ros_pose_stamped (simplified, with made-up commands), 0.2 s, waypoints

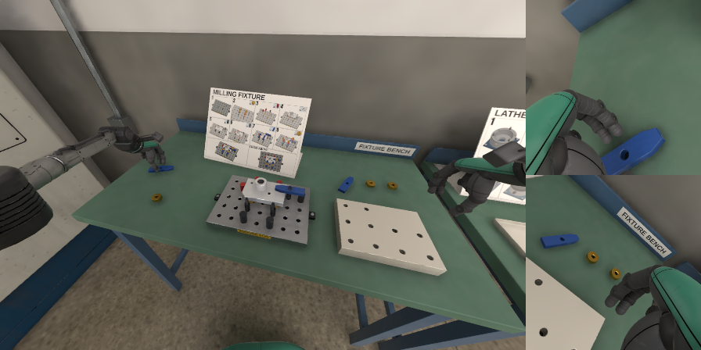R 380 -421 174, 0 0 -100, 98 -18 0, 48, tips 15 15 124, 24 78 126, 6 78 125, -10 40 66, -21 39 60. L 716 408 28, 1 -1 -100, -99 -11 0, 38, tips 15 -20 124, 24 -73 126, 6 -73 125, -10 -40 66, -22 -39 60. Base. Head -2 35. Camera 130 -2 472, 75 -2 -66, -3 -100 0
right_pose: {position: {x: 0.3799, y: -0.4210, z: 0.1744}, orientation: {x: -0.767, y: -0.641, z: 0.000, w: 0.002}}
right_gripper: {position: 0.0482}
right_thumb: {thumb_x: 0.0146, thumb_y: 0.0150, thumb_z: 0.1242}
right_index: {index_x: 0.0237, index_y: 0.0783, index_z: 0.1257}
right_middle: {middle_x: 0.0063, middle_y: 0.0780, middle_z: 0.1254}
right_ring: {ring_x: -0.0096, ring_y: 0.0400, ring_z: 0.0659}
right_little: {little_x: -0.0214, little_y: 0.0393, little_z: 0.0598}
left_pose: {position: {x: 0.7159, y: 0.4084, z: 0.0277}, orientation: {x: 0.744, y: -0.669, z: 0.005, w: 0.001}}
left_gripper: {position: 0.0383}
left_thumb: {thumb_x: 0.0153, thumb_y: -0.0198, thumb_z: 0.1242}
left_index: {index_x: 0.0235, index_y: -0.0731, index_z: 0.1255}
left_middle: {middle_x: 0.0064, middle_y: -0.0730, middle_z: 0.1252}
left_ring: {ring_x: -0.0101, ring_y: -0.0401, ring_z: 0.0658}
left_little: {little_x: -0.0217, little_y: -0.0389, little_z: 0.0596}
base: {forward: 0.0000, left: 0.0000, turn_left: 0.000}
head: {pan: -0.028, tilt: 0.619}

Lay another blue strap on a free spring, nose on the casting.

right_pose: {position: {x: 0.3797, y: -0.4211, z: 0.1744}, orientation: {x: -0.767, y: -0.641, z: 0.000, w: 0.002}}
right_gripper: {position: 0.0480}
right_thumb: {thumb_x: 0.0147, thumb_y: 0.0146, thumb_z: 0.1241}
right_index: {index_x: 0.0240, index_y: 0.0789, index_z: 0.1249}
right_middle: {middle_x: 0.0063, middle_y: 0.0781, middle_z: 0.1253}
right_ring: {ring_x: -0.0096, ring_y: 0.0402, ring_z: 0.0659}
right_little: {little_x: -0.0212, little_y: 0.0392, little_z: 0.0599}
left_pose: {position: {x: 0.7159, y: 0.4090, z: 0.0187}, orientation: {x: 0.744, y: -0.668, z: 0.005, w: 0.001}}
left_gripper: {position: 0.0331}
left_thumb: {thumb_x: 0.0153, thumb_y: -0.0264, thumb_z: 0.1237}
left_index: {index_x: 0.0235, index_y: -0.0691, index_z: 0.1250}
left_middle: {middle_x: 0.0064, middle_y: -0.0700, middle_z: 0.1248}
left_ring: {ring_x: -0.0101, ring_y: -0.0402, ring_z: 0.0657}
left_little: {little_x: -0.0216, little_y: -0.0391, little_z: 0.0593}
